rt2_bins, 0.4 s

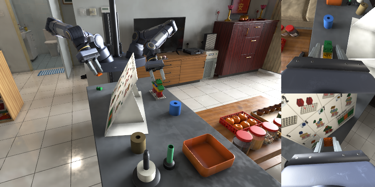R 623 -287 202, 45 32 -83, 59 -81 1, 31. L 679 57 115, 75 -7 -66, -10 -100 0, 54. Base. Camera 1443 -394 483, -81 35 -47, 40 91 -2

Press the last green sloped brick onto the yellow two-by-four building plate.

0 128 128 128 128 128 128 254 98 109 147 128 128 126 129 128 128 128
